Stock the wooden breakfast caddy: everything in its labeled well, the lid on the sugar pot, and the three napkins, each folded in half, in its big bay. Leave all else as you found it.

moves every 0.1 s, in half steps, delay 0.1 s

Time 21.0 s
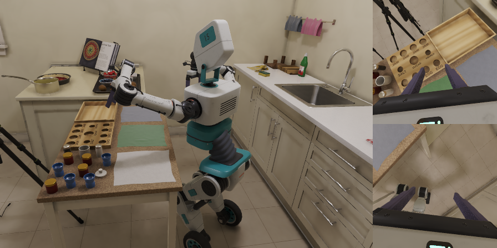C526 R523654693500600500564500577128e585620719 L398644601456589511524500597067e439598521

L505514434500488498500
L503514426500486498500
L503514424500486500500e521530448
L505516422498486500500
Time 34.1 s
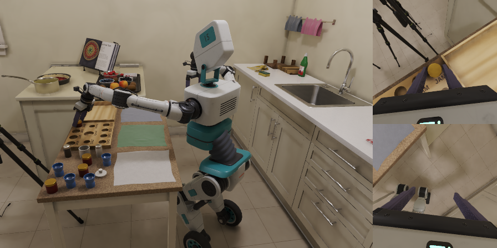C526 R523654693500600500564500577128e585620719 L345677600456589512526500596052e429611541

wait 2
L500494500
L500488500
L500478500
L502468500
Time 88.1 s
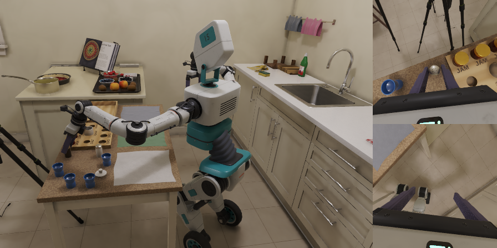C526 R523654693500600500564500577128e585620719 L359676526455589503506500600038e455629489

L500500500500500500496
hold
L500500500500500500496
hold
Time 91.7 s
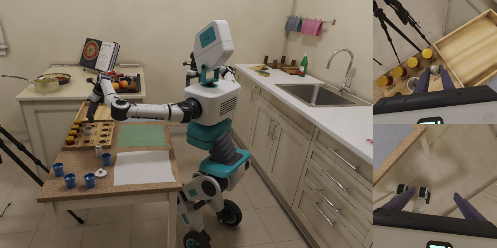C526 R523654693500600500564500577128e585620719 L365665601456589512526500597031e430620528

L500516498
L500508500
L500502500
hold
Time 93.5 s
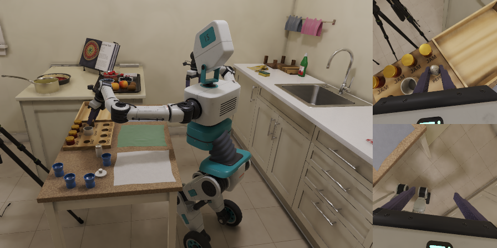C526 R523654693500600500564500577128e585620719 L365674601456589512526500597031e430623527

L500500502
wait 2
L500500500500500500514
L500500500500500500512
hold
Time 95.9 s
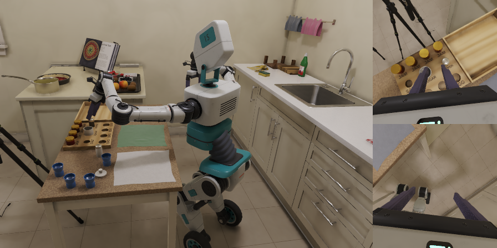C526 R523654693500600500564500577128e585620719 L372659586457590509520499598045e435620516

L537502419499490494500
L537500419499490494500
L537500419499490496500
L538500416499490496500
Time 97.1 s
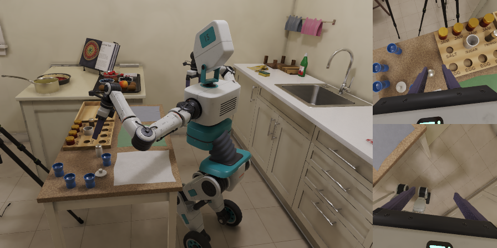C526 R523654693500600500564500577128e585620719 L396660533462593499497500600050e464632482

L506508487
L501504496
hold
hold
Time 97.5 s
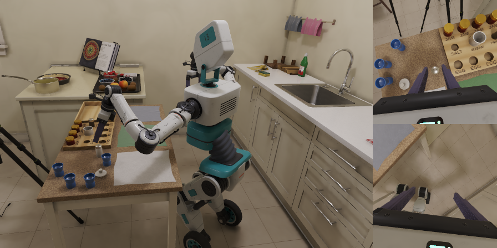C526 R523654693500600500564500577128e585620719 L398661529463593499496500600046e467634481

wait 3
L500502500
L500508500
L500514500
L500520500
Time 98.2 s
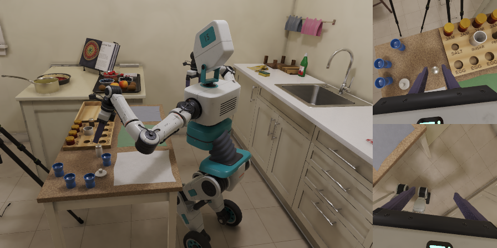C526 R523654693500600500564500577128e585620719 L398662529463593498496500600046e468634480

L502524500
L500526500
L500528500
L500528500
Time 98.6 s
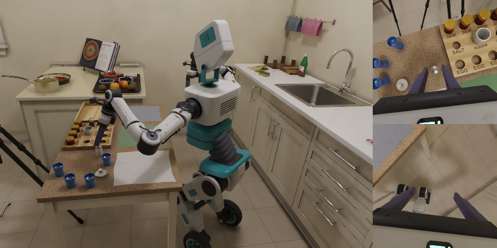C526 R523654693500600500564500577128e585620719 L398667529463593498496500600046e470634479

L500526498
L500524500
L500522500
L500518500
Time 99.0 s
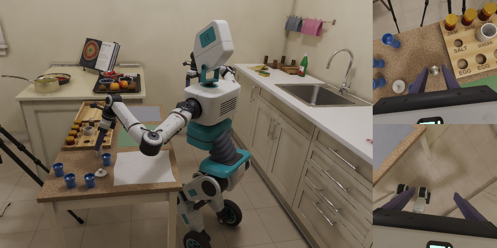C526 R523654693500600500564500577128e585620719 L398673529463593498496500600046e472635478

L500514500
L500508500
hold
hold
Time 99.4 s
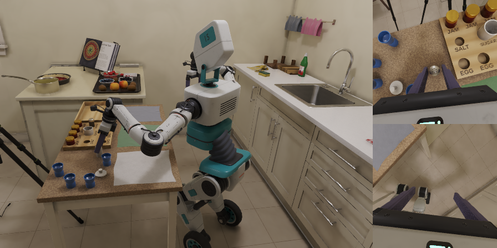C526 R523654693500600500564500577128e585620719 L398676529463593498496500600046e473635478

L500500500500500500496
hold
hold
L500500500500500500496
hold
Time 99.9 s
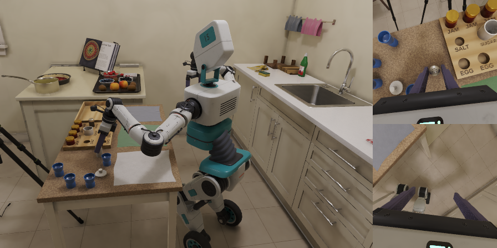C526 R523654693500600500564500577128e585620719 L398676529463593498496500600039e473635478

L500500500500500500496
hold
L500500500500500500496
hold
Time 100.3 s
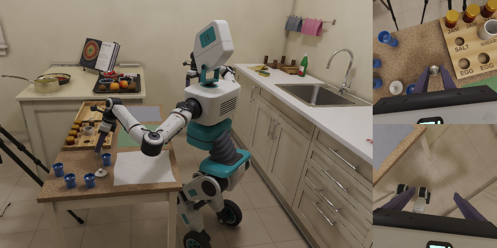C526 R523654693500600500564500577128e585620719 L398676529463593498496500600032e473635478

L500500500500500500496
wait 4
L500496500
L500490500
L500482500e494506503
L500472500e489506506
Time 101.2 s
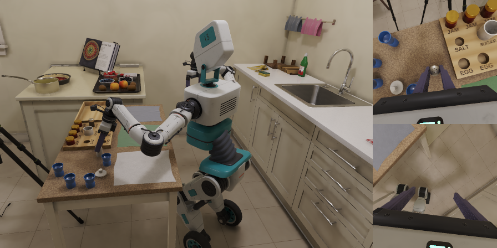C526 R523654693500600500564500577128e585620719 L398675529463593498496500600031e473634478

L498462502
L495456505
L486458515
L474466527
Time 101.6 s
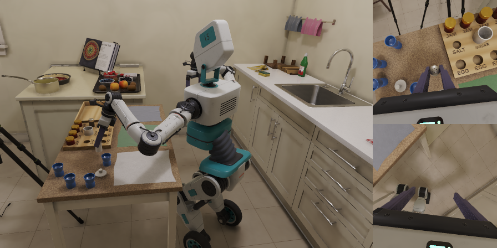C526 R523654693500600500564500577128e585620719 L397668530463593499496500600031e469634480

L459478542
L446490554500502500500
L440496561500504502500
L438500564
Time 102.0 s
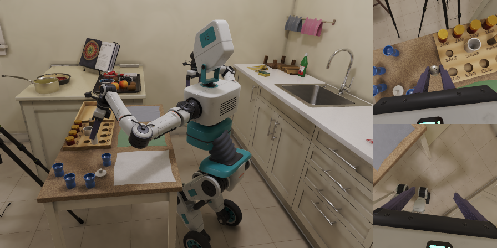C526 R523654693500600500564500577128e585620719 L389662538464593499496500600031e458629486

L443506559500502502500
L452512549
L465518532500502502500
L479520520
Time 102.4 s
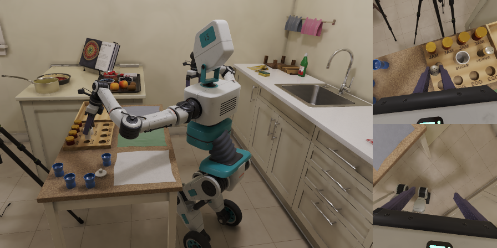C526 R523654693500600500564500577128e585620719 L377664551464593499498500600031e447625497

L492518510
L499514504
L500508500
hold
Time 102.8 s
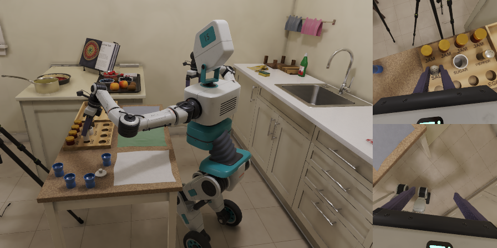C526 R523654693500600500564500577128e585620719 L374668554463593499498500600031e445625499

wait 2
L500500500
L500502500
L500506500
L500510500
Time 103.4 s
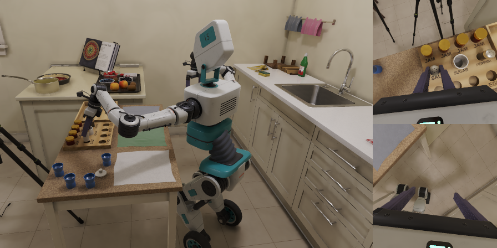C526 R523654693500600500564500577128e585620719 L374669554463593500499500600031e445626498

L500512500
L502512500
L502514500
L500514500
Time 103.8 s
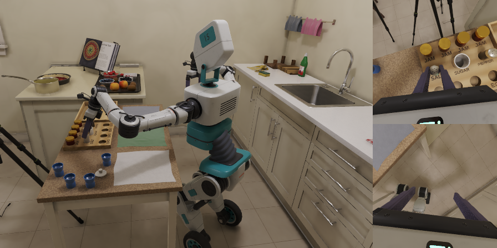C526 R523654693500600500564500577128e585620719 L374671554463593500499500600031e446626498

L500512498
L500510498
L500508500
hold
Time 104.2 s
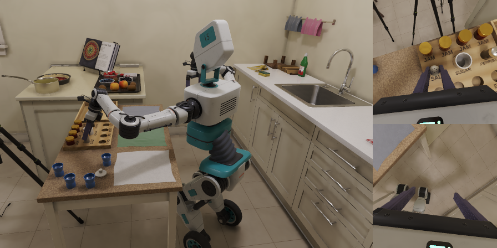C526 R523654693500600500564500577128e585620719 L374674554463593500499500600031e446626497

L500502500
hold
hold
L500500500500500500514
L500500500500500500512
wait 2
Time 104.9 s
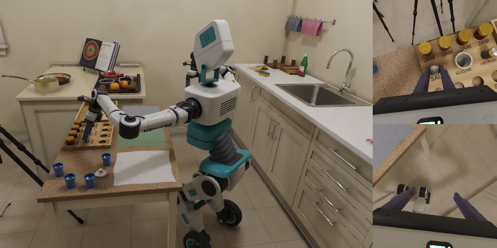C526 R523654693500600500564500577128e585620719 L374674554463593500499500600040e446627497

hold
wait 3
L500496500
L500490500
L500478500
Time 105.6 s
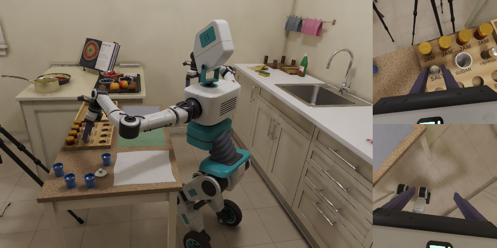C526 R523654693500600500564500577128e585620719 L374674554463593500499500600043e446627497

L500470500
L502462498
L505454495500500500504
L516458485500498498500
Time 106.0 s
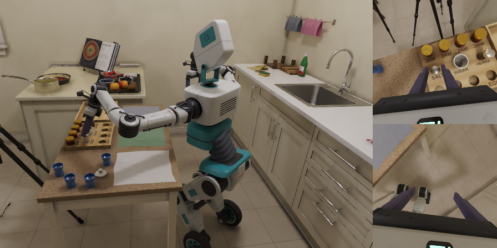C526 R523654693500600500564500577128e585620719 L374666553463593500499500600043e446626498

L527468471500496498500
L541480454500494498500
L551492440499494496503
L558498435499494496500
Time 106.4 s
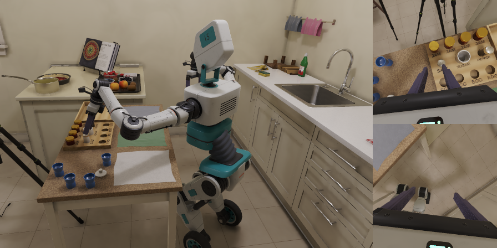C526 R523654693500600500564500577128e585620719 L381660545464593498495500600050e449626494

L560500435501492496503e555522456
Re498500500 L561500432501492496500e554530460
L561502432499492496500
L561502432499492496500
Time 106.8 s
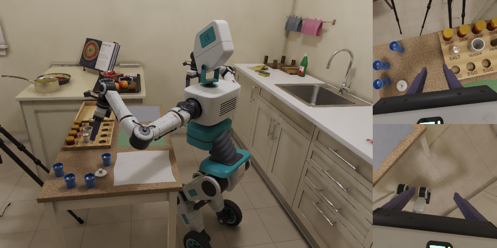C526 R523654693500600500564500577128e585620719 L395660531466594497490499599053e461631484

L561502432499492494505e560514469
L556504437499492494500e568502468
L551508444499492496500e568496472
L539514457e561488479
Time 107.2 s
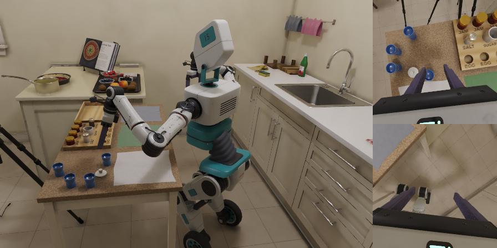C526 R523654693500600500564500577128e585620719 L408661516468595495484500599058e475635477

L525516471500496498500e552486483
L514516485e533484490
L505514495500500498504e515492495
Le502498500
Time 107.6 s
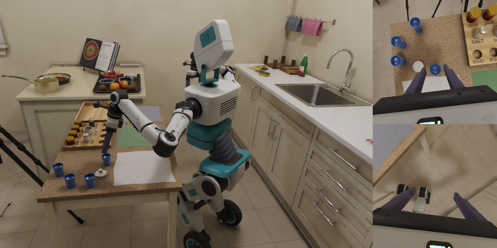C526 R523654693500600500564500577128e585620719 L413664511469595494481500598058e487632473

L500502498
hold
L500500500500500500504
L500500500500500500504
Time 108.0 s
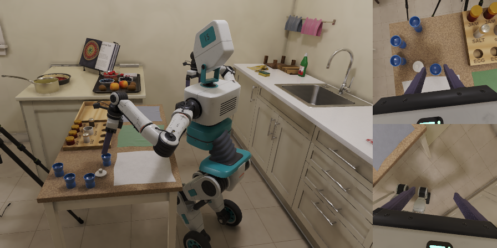C526 R523654693500600500564500577128e585620719 L413665511470595494482500598058e487632473

L500500500500500500504
L500500500500500500497
hold
hold
hold
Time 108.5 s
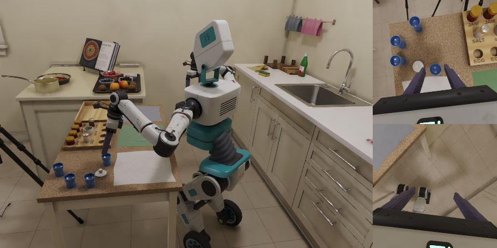C526 R523654693500600500564500577128e585620719 L413665511470595494482500598062e487632473

hold
hold
L500504500e504490499
L500508500e511488496
L500514502e510488498
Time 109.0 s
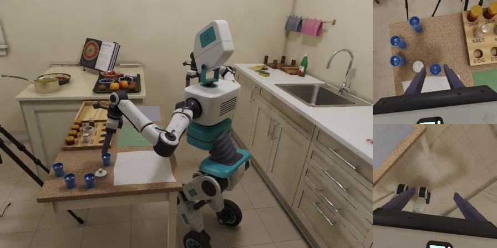C526 R523654693500600500564500577128e585620719 L413665511470595494482500598059e488631473

L500522502e512492498
L500528502e514494498
L500528500
L498528500
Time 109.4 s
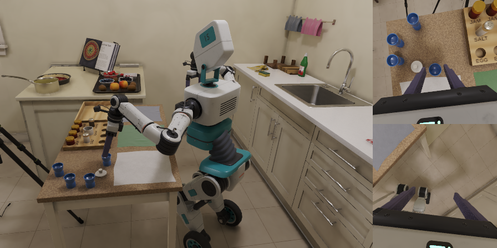C526 R523654693500600500564500577128e585620719 L413670511470595494482500598059e490629472

L500528500
L500526500
L500520500
L500514500
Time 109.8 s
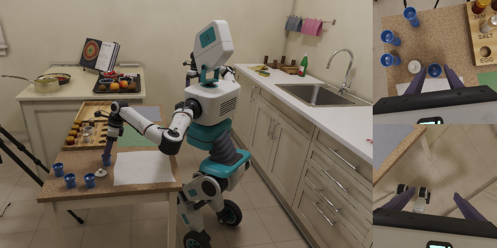C526 R523654693500600500564500577128e585620719 L412676511470595494482500598059e492629472

L500510500
hold
hold
hold
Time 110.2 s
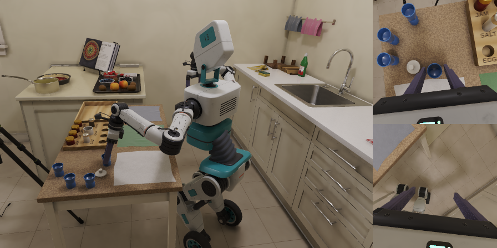C526 R523654693500600500564500577128e585620719 L413678511470595494482500598059e493629472

L500500500500500500497
L500500500500500500497
L500500500500500500497
L500500500500500500497
L500500500500500500497
hold
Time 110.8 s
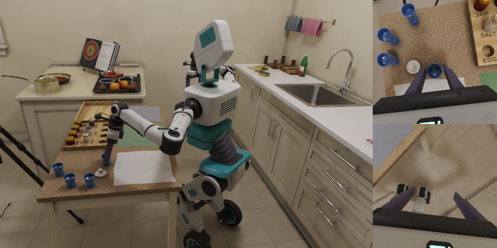C526 R523654693500600500564500577128e585620719 L413678511470595494482500598054e493629472

L500500500500500500497
hold
L500500500500500500497
hold
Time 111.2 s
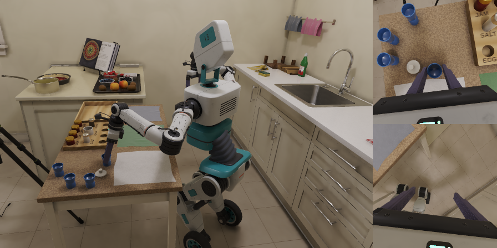C526 R523654693500600500564500577128e585620719 L413678511470595494482500598048e493629472

L500500500500500500497
hold
L500500502500500500497
hold
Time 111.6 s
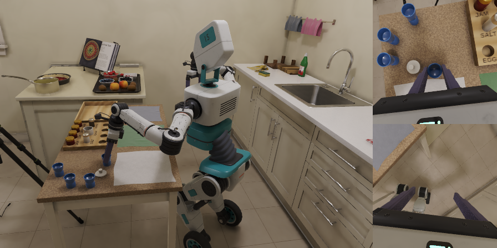C526 R523654693500600500564500577128e585620719 L413678511470595494482500598045e493629472

L500500500500500500497
L500500500500500500497
L500500500500500500497
L500500500500500500497
L500500500500500500497
L500498500500500500497
L500494500500500500497
L500486500500500500497
L500478500500500500497
